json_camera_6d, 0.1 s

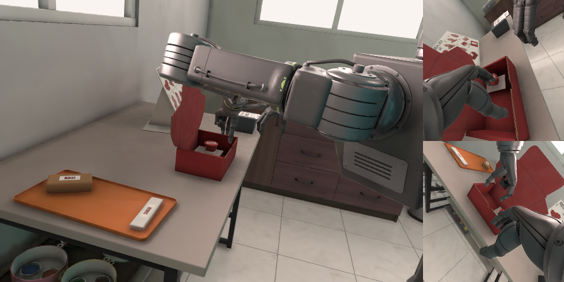R 205 -28 1115, -12 93 34, -99 -9 -11, 55, tips 13 6 105, 17 73 105, 3 73 105, -10 73 102, -23 73 92. L 53 -18 1054, -12 93 34, 17 36 -92, 62, tips 13 -2 105, 20 -76 105, 5 -76 105, -9 -34 55, -18 -33 50. Base. Camera 1261, 12 -93 -34
{"right": {"position": [0.205, -0.028, 1.115], "rotation": [0.071, 0.345, -0.936, -0.990, -0.092, -0.110], "gripper": 0.055, "thumb": [0.013, 0.006, 0.105], "index": [0.017, 0.073, 0.105], "middle": [0.003, 0.073, 0.105], "ring": [-0.010, 0.073, 0.102], "little": [-0.023, 0.073, 0.092]}, "left": {"position": [0.053, -0.018, 1.054], "rotation": [0.978, 0.058, 0.199, 0.166, 0.357, -0.919], "gripper": 0.062, "thumb": [0.013, -0.002, 0.105], "index": [0.020, -0.076, 0.105], "middle": [0.005, -0.076, 0.105], "ring": [-0.009, -0.034, 0.055], "little": [-0.018, -0.033, 0.050]}, "base": [0.000, 0.000, 0.000]}

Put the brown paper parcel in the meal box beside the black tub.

{"right": {"position": [0.205, -0.028, 1.115], "rotation": [0.071, 0.345, -0.936, -0.990, -0.092, -0.109], "gripper": 0.055, "thumb": [0.013, 0.006, 0.105], "index": [0.017, 0.073, 0.105], "middle": [0.003, 0.073, 0.105], "ring": [-0.010, 0.074, 0.102], "little": [-0.023, 0.075, 0.092]}, "left": {"position": [0.052, -0.018, 1.054], "rotation": [0.978, 0.058, 0.200, 0.167, 0.356, -0.920], "gripper": 0.062, "thumb": [0.013, -0.002, 0.104], "index": [0.020, -0.076, 0.105], "middle": [0.005, -0.076, 0.105], "ring": [-0.009, -0.034, 0.055], "little": [-0.018, -0.032, 0.049]}, "base": [-0.025, 0.037, -0.049]}
